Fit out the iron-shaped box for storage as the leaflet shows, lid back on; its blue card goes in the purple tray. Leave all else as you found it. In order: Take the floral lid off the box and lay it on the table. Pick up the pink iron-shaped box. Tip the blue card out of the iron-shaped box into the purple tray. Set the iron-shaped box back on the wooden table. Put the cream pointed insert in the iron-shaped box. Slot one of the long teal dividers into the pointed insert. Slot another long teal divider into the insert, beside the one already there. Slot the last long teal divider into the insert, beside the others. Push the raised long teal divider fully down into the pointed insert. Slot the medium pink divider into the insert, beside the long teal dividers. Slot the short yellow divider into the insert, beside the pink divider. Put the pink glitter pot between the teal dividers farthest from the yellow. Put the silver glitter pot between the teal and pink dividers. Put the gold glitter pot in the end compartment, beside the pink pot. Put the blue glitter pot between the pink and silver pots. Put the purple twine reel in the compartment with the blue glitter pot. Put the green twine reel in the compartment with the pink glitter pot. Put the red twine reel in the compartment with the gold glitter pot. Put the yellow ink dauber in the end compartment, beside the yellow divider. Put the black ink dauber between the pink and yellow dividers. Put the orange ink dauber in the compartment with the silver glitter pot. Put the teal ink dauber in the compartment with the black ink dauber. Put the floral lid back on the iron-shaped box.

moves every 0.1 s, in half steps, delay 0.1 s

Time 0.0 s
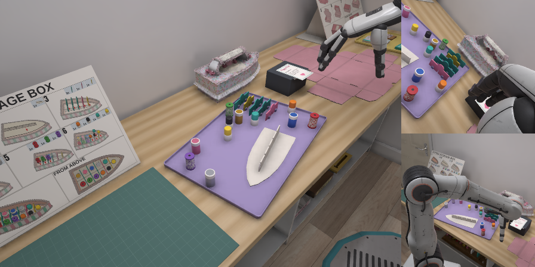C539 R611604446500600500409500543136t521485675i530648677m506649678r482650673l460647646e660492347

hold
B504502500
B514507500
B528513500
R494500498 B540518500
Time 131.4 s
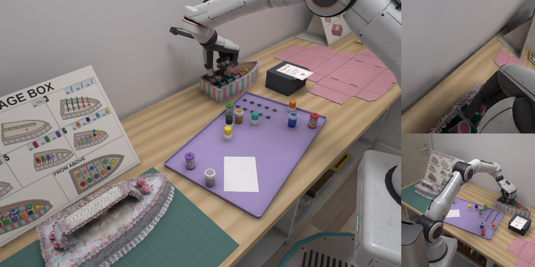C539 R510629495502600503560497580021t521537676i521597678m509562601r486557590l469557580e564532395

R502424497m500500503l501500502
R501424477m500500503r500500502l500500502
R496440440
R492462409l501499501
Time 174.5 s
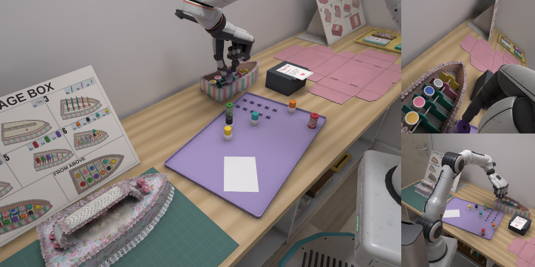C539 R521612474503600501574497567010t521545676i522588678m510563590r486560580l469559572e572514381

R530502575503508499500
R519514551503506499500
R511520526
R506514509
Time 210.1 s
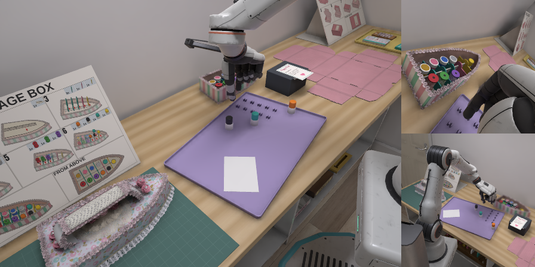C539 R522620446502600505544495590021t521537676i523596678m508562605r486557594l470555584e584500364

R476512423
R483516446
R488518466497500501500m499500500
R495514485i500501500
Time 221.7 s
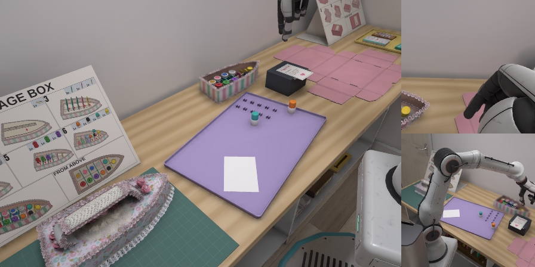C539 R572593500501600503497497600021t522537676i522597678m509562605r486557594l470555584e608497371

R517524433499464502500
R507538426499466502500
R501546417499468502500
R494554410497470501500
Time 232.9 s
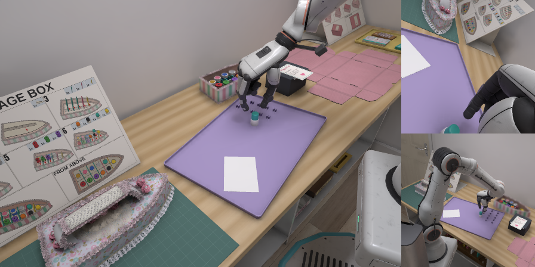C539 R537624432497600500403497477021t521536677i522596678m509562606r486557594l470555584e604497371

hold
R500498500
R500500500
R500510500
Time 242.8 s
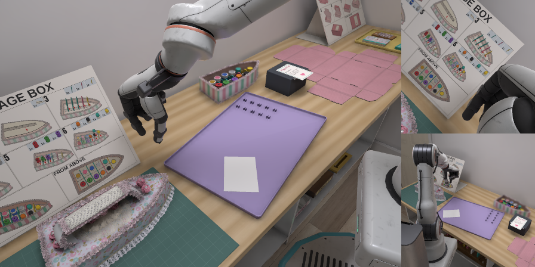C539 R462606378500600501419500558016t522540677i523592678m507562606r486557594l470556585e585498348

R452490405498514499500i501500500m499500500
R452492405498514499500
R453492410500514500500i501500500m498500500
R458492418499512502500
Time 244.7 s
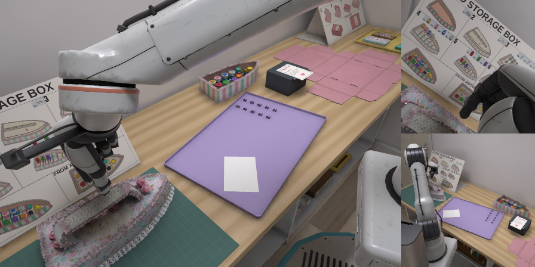C539 R442603341500600500432500574016t522540677i530592678m501562606r486557594l470556585e567507335

Rt499480503i504523501m498504512r499500504l500499501
Rt496449498i505556492m498524536r498512536l500499520
Rt500422481i504573479m498566552r494558563l496524554
Rt498431473i503566470m499611532r497615547l490583557
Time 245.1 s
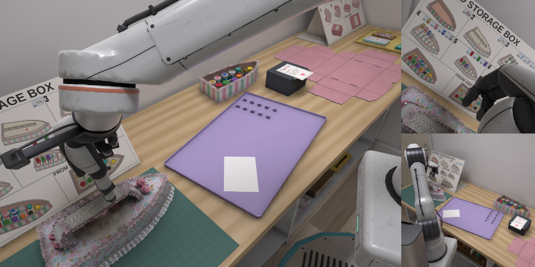C539 R442603341500600500432500574075t519506679i535631676m507574632r482560617l470553597e567507335

Rt499460477i499538477m491591506r499616513l484621511
Rt501484485i497517487m497547492r499573486l489593482
Rt502494493m501520491l498541473
Ri498502498m499509496r501507495l501511487
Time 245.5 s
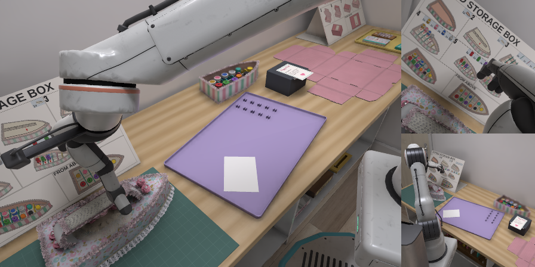C539 R442603341500600500432500574136t520450651i534684648m498677652r480681647l455671626e567507336

R503504499t501504502i498496504m502502503r502498504l503499502
R500522500i498495505r501497505l501500501
R498542499t501506504i498495505m502495506r502495505
R498556499500502500500t500506505i499495505m500494506r501494505l501497504
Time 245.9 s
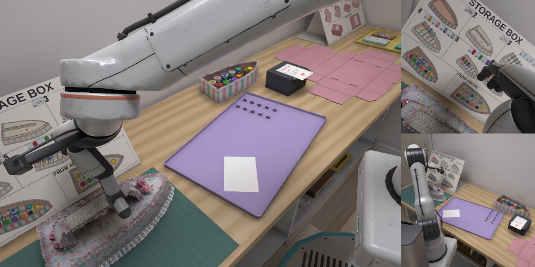C539 R442606341500600500432500574136t521452652i532680652m501681654r481681649l458674623e566508335

R498562499t500504506i499496505m501494506r501494505
R498564499t500504506i499496504m501494505r500495505l501496504
R499562497t500504505i499495505m501494505r500496504l501496504
R501562498t500504504i500494505m501494505r500496504
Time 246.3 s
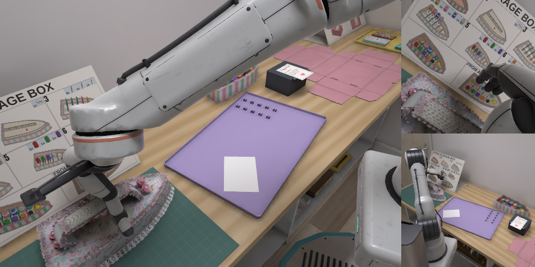C539 R441620341501600500433500574136t521458659i531676657m502674660r482674655l459670627e561512334

R503560502i500495505m501495505r500495504l501498502
R503552502t500502501i500495504m501495504r500495504l501498502
R502538501t500502500i500495504m501495504r500495504l501497503
R503518499t500502500i500494504m501494504r500496504
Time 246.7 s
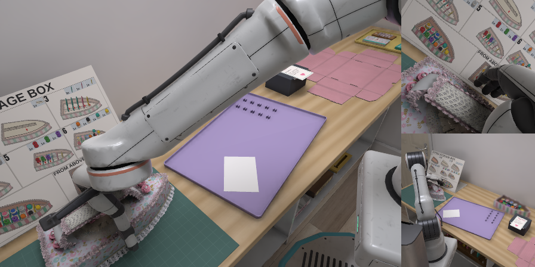C539 R441633341500600500433500574136t521462663i530669663m503667666r482668660l460667630e556516334

Rt500504501i500495504m501495504r500496504l500496503
R502496501500500500500t500505503i500496504m501495504r500495504l500496504
Rt500505503i500496503m501495503r500494504
Rt500505503i500495503m501494503r500494504l500498502
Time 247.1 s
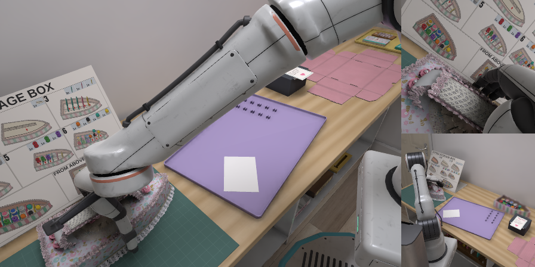C539 R441635341501600500433500574136t521467665i530663668m504660672r482663665l460662635e555517333

Rt500504503i500494504m501495504r500495503l500495504
Rt500504502m501495503r500495503l500495504
Rt500504502i500495503m501495503r500495503l500495504
Rt500504502i500494503m500494502r500495503l500495503
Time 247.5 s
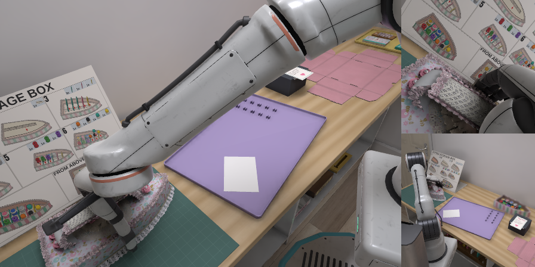C539 R441635341501600500433500574136t521473668i530657672m506654676r482656669l460657639e555517333

Rt500503502i500495503m500495502r500495503l500495503
Rt500503503i500496503m500495501r500495502l500495503
Rt500504503i500495503m500496501r500495501l500495504
Rt501505503i500499500m500495500r500495500l500495504
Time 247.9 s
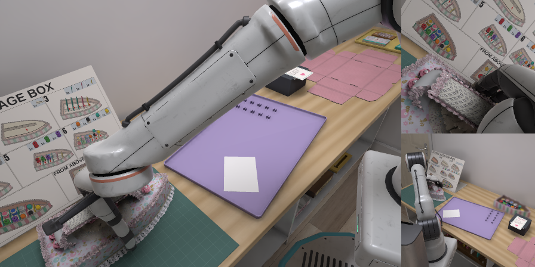C539 R441635341500600500433500574136t521477671i530653675m506647678r482650672l460651643e555517333

Rm500495500r500495500l500496503
Rt501502500m500495500r500495500l500496502
Rm500495500r500494500l500496502
Rm500495500r500494500l500499501
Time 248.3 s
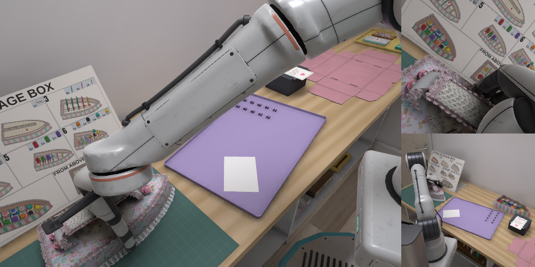C539 R441634341500600500433500574136t522477672i530652676m506641678r483643672l460645647e555517334

Rm500495500r500494500l500501499
Rt500501500m500495500r500494500
Rm500495500r500494500l500498501
Rt500501500m500495500r500494500l500496502
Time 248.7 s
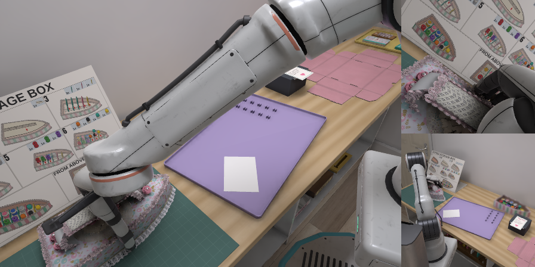C539 R441634341500600500433500574136t522476671i530650676m506635678r483635672l461641649e555517333

Rt500501500i500502499m500495500r500494500l500494503
Rm500495500r500494500l500495502
Rt500504501i500496501m500499500r500504500l499500500
Rt500511503i500493502m500499500
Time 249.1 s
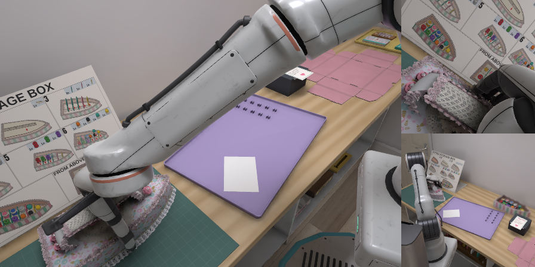C539 R441634341500600500433500574136t522475670i530648677m506631678r483628672l461634652e555517333

Rt499518505i500490503m500497500
Rt499519505m500496500
Rt499516504i500490503m500495500
Rt500512503m500492500
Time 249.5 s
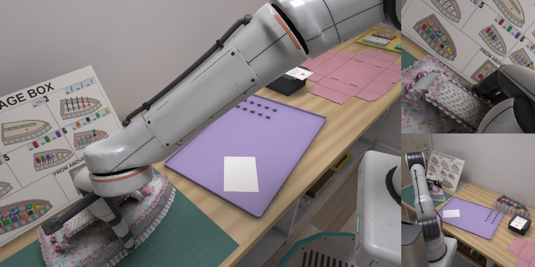C539 R441634340501600500433501574136t522483673i530649677m506633678r483634672l460636652e555517333

Rm500490500
hold
hold
R504484505
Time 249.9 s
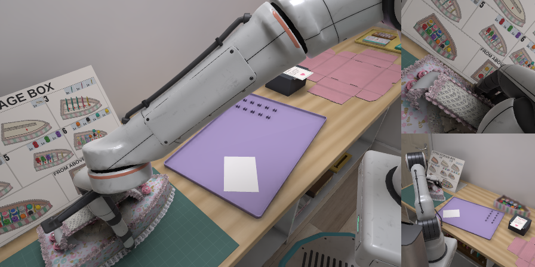C539 R441634340501600499433502574136t522482673i530649677m506634678r483634672l460636652e555517334

R508464510t499511502i499487504
R522450529
R539452549
R552464567t497510501i500486504
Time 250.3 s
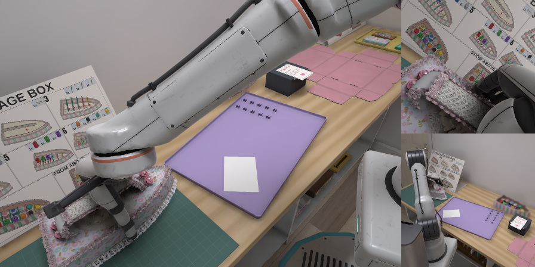C539 R444627345501600500433500574136t523482674i530650677m506635678r483634672l460636652e559513335

R556476575
R562484581
R566488586t497508501i500485504m500489500
R565490583
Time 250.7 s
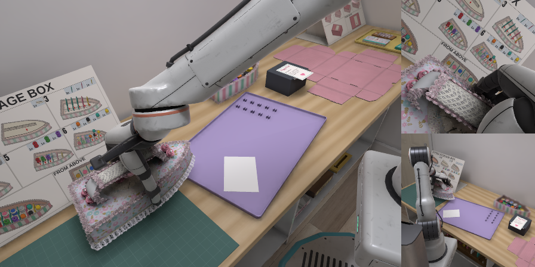C539 R457623361500600500433500574136t522484673i530648677m506634678r483634672l460636652e570505341

R567492584
R567492584
R568492587501502498500
R566490586
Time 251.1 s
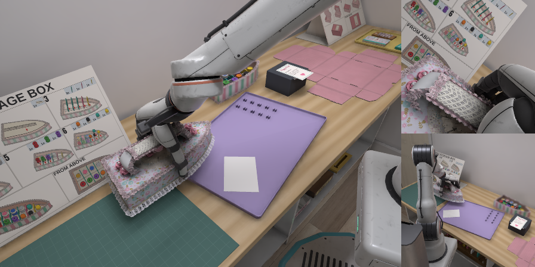C539 R471621380500600500433500574135t521484673i530647677m506634678r483634672l460636652e581499347

R564490585
R563490586
R561490590
R558490590
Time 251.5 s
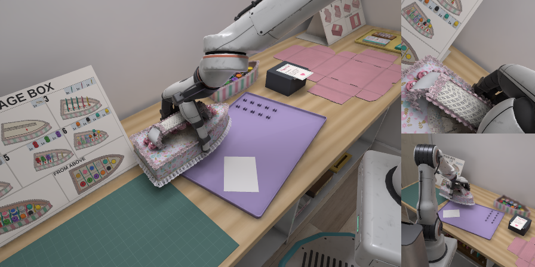C539 R484620398500600499433501574135t521484673i530647677m506634678r483634672l460636652e590496351

R558490590t499507501m500489500
R556488594
R553488594501502498500
R552488593
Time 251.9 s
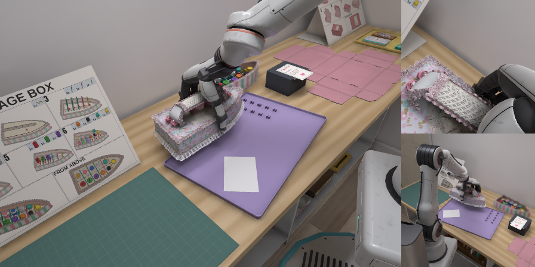C539 R496618418500600499433501574135t521484673i530646678m506634678r483634672l460636651e595495355

R549488596
R548488598503502499500
R544486598
R541484598
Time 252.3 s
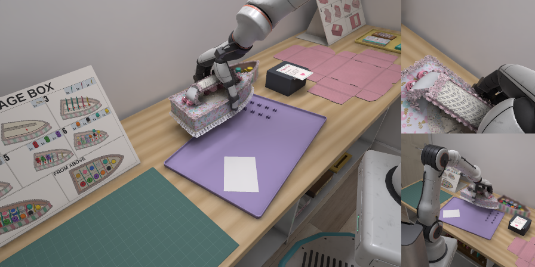C539 R506616439501600499434501575135t522484673i530646678m506634678r483634672l460636651e597496360

R539486602501502498500
R537486601
R536486602
R535486601
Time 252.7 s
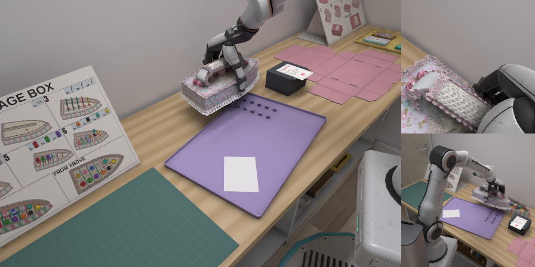C539 R514614461501600498434502575135t522484673i530646678m506634678r483634672l460636651e595498369

R531486599502502501500
R532486602
R531490596
R529502588503502499500
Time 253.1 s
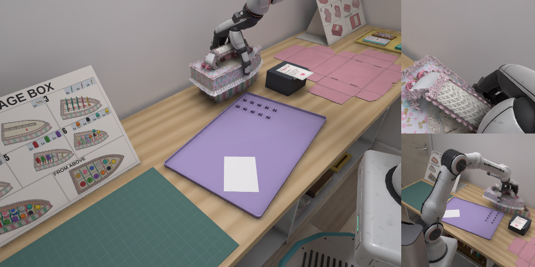C539 R520611484501600498435503576135t522484673i530646678m506634678r483634672l460636651e594503381

R526512577
R518522550
R510526525
R501516506
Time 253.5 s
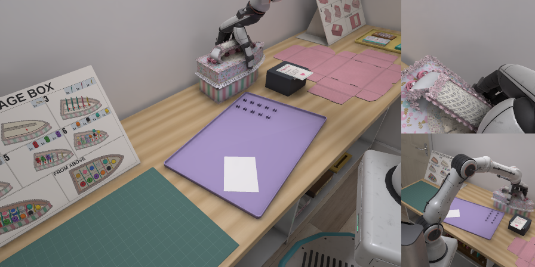C539 R525615499502600497435503576135t522484673i530646678m506634678r483634672l460636651e593510392

R501502498
hold
hold
hold
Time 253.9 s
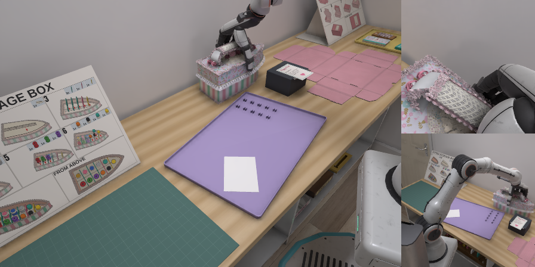C539 R525617499501600499435502576135t522484673i530646678m506634678r483634672l460636651e592511393

hold
R500496496
R499496494
hold
hold
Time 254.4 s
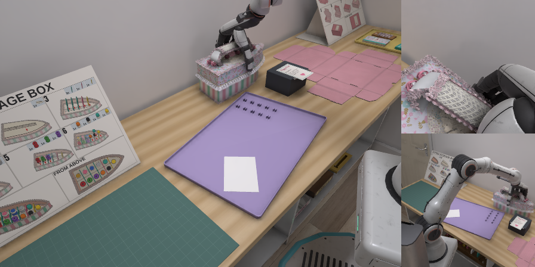C539 R525617499501600499435502576135t522484673i530646678m506634678r483634672l460636651e592511392

hold
R500500500501500503500
R500502504
R501512503501500503500
R501518498
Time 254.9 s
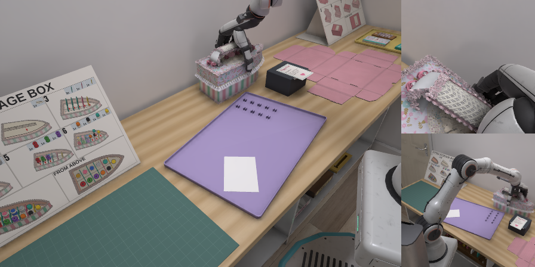C539 R524618499500600499435501576135t522484673i530646678m506634678r483634672l460636651e592511393

R502526497
R501526498
R502524497
R501520498
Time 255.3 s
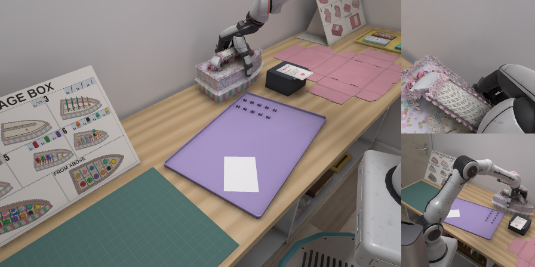C539 R524623499500600499435501576135t522484673i530646678m506634678r483634672l460636651e591513395

R501516498
R501512498
hold
R502500497
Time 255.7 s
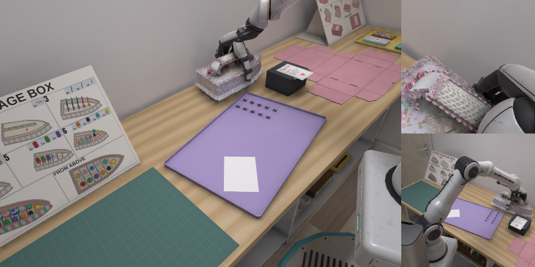C539 R524627500500600499435500576135t522484673i530646678m506634678r483634672l460636651e591514396

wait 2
R501502498t499503501i500493502m500495500
Rt499500500i500499500m500499500
Rt500499499i500501500m500501500r500501500l500501500
Rt500499499i500501500m500501500r500502500l500502499
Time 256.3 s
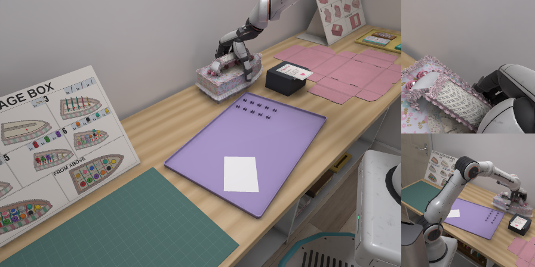C539 R524628499500600499435501576136t522482673i530647677m506635678r483634672l460636651e591514396

Rt500499499i500501500m500502500r500503500l500502499
Rt500498499i500501500m500503500r500504500l500503499
Rt500492495i499501498m500513500r500512500l500510495
Rt503482489i500514490m500523494r500521495l499523486
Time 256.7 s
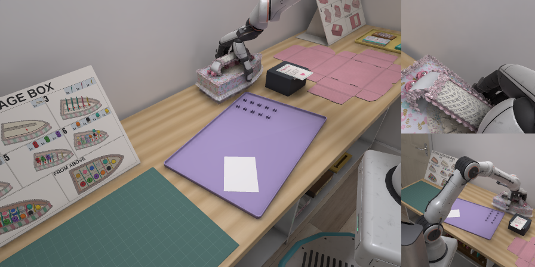C539 R524628500500600499435500576136t522478671i530651676m506638678r483638672l460638651e591514396

Rt502480488i500517488m500518493r500519493l500520487
Rt497491495m500513493r500512494l500514490
Rt497498499i500504497m500508495r500509495
Rt501505502i500498502
